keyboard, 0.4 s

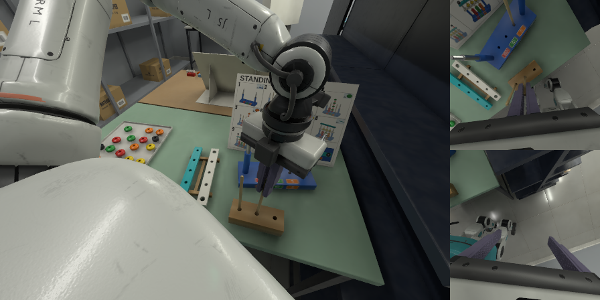R 366 206 -200, 0 100 0, 70 0 -72, 128. L 90 324 210, 0 100 0, 70 0 -72, 7. Base. Head 46 44. Camera 492, 0 70 72, 100 0 0

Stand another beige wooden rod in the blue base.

L> d19 r50 w34 x7
